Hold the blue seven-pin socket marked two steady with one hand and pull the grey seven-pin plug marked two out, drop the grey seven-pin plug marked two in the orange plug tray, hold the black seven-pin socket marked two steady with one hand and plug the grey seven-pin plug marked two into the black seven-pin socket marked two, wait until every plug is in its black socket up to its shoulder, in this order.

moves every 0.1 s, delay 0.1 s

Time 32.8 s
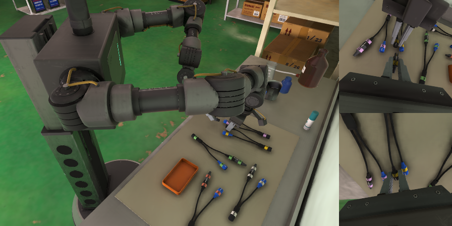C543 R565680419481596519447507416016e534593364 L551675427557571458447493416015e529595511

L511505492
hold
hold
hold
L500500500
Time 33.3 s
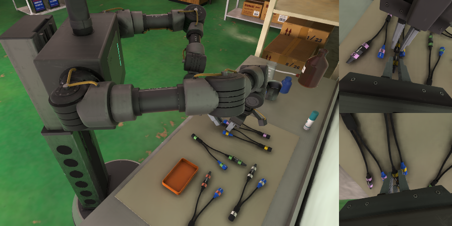C543 R565680418481596519447507416016e534593364 L555679424558570459447494416015e529599509

hold
hold
hold
L501500500499500501500
L503500500498500503500
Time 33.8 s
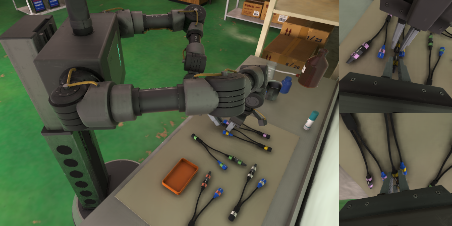C543 R565680418481596519447507416016e534593364 L555679424558570459447494416015e529599509

L503500499
L503500499
L502500498
L503500498
L504500497
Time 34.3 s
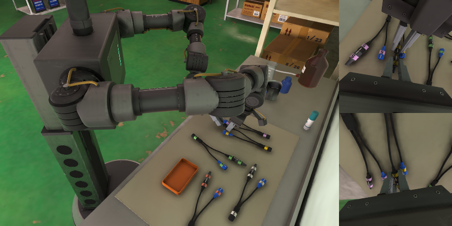C543 R565680418481596519447507416016e534593364 L557679424556571457447491416015e529599510

L505500497
R499500501501500500500 L505500497
R497499502501500501500 L506500496500500499500
R494499504501500502500 L506500496499500498500
R492499506502500503500 L507500496
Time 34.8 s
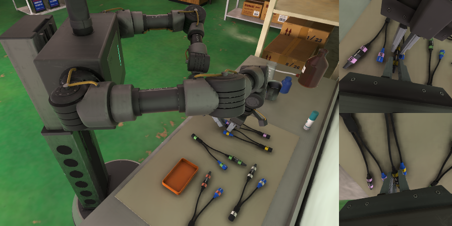C543 R565680418482597519446507416016e534593364 L558679423555572457447491416015e529600509

R490499507 L507500496499500498500
R489499508503499504500 L509499496
L508499496499499498500
hold
R494499505501499502500 L506499497
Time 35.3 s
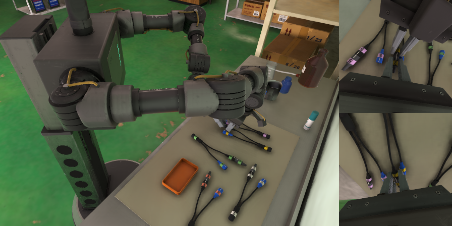C543 R564680418482596520446507416016e534593363 L559679422555571457446491416015e529600509

R496499504 L504499498499499499500
R498499502501499501500 L502500499
R500500501 L501500500500500500500
R500500500500499500500 L499500501
L498500501
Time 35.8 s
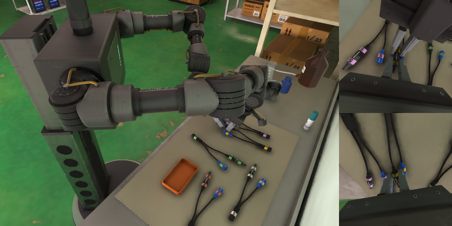C543 R565680418482596520446507416016e534593364 L559679422556571457447491416015e529600509

hold
L498500501
hold
hold
hold
R504499504 L502500505
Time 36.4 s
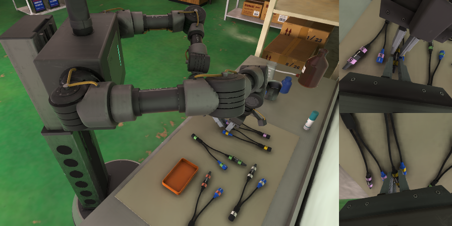C543 R564680419481596520447507416016e534593364 L559679423556571457447491416015e529600509

R506500508 L505500508e499496507
R505504507 L506504506
R502507502 L504508501
R500509500 L501509499
R499507500 L499507499
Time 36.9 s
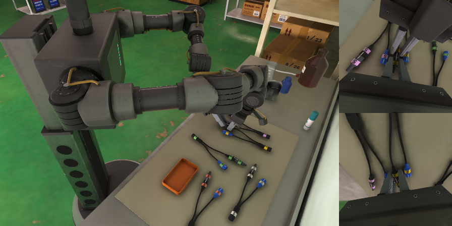C543 R566682421482596519447507416016e534594368 L561681425556571457447491416015e529601511

L499504500
R499501501500500500515 L499501501500500500514
R499500501500500500506 L500500500500500500507
hold
hold
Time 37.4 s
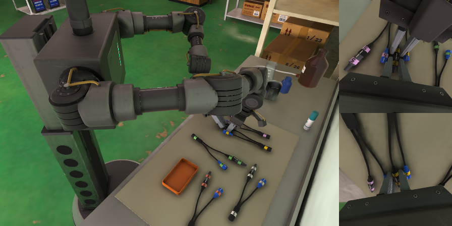C543 R566684421481596520447507416025e534595368 L561682425556571457447491416022e529602511

hold
hold
R500499499 L499499501
R502493498 L496495503
R503485497 L492489506500500500503
R504475496 L486482510
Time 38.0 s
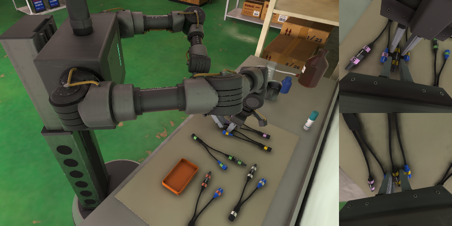C543 R567682420481596520447507416022e534595368 L560681425556571457447491416022e528602512

R504467494500500500514 L483476513500500500514
R506460494 L482469513
R505457494500500500524e495468500 L483463512500500500510e495463507
R504459495 L485465510e494460504
R503465496500500500508 L488470509501500500504e494467502
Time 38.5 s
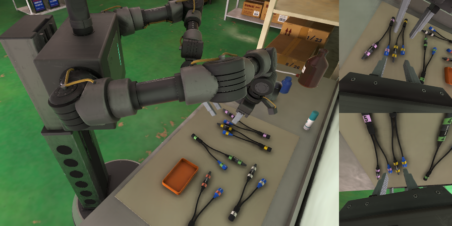C543 R569663417482596520447507416046e533583366 L551666432556571457447491416046e527589517

R503475497 L492479506e495477502
R502484498 L495486504
R501493499 L498493502
R500498500
L500499500
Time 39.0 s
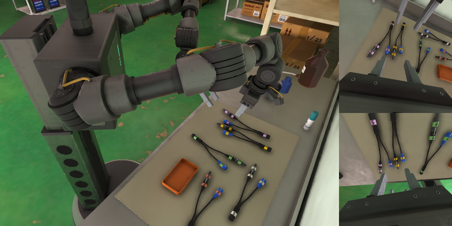C543 R570653416482596520447507416050e531575367 L548658434556571457447492416050e524578518

hold
hold
hold
hold
hold
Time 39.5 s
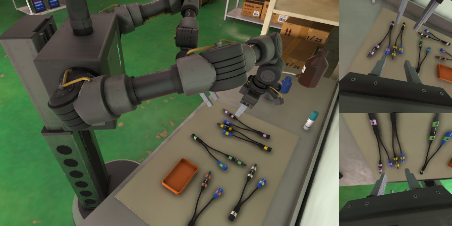C543 R570653416482596520447507416050e531575367 L548658434556571457447492416050e524578518

hold
hold
hold
hold
hold
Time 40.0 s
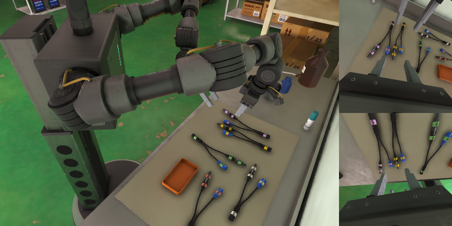C543 R570653416482596520447507416050e531575367 L548658434556571457447492416050e524578518

hold
hold
hold
hold
hold
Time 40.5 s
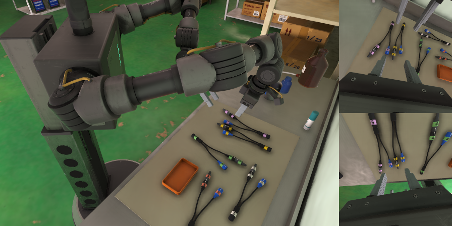C543 R570653416482596520447507416050e531575367 L548658434556571457447492416050e524578518

done
